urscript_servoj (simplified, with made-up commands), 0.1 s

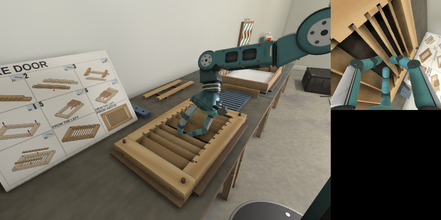R joints 26 16 61 23 -94 -31, 490 -52 34, 57 40 -71, 82 -25 51, 23, tips 0 -20 153, 17 10 152, -18 10 152. Torso joints 835. Base. Camera 475 393 357, 15 -86 -48, -99 -16 -2
servoj([0.4538, 0.2769, 1.0580, 0.3979, -1.6448, -0.5349])
rq_move(215)
set_thumb([0.000, -0.020, 0.153])
set_index([0.017, 0.010, 0.152])
set_middle([-0.018, 0.010, 0.152])
set_torso([0.835])
set_base([0.000, 0.000, 0.0000])

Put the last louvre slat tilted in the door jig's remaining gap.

servoj([0.5080, 0.2427, 1.2106, 0.3744, -1.7729, -0.5376])
rq_move(218)
set_thumb([0.000, -0.019, 0.153])
set_middle([-0.016, 0.010, 0.152])
set_base([0.000, 0.000, -0.0004])
